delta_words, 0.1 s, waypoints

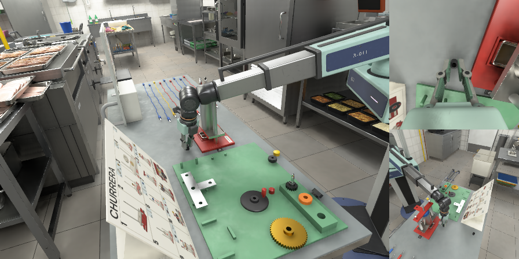R -83 538 840, -14 97 21, 83 0 56, 16. Base. Camera 568, -5 49 87, 100 9 0

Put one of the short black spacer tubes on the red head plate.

R up 22 tipaway 1 close 16 B500500500
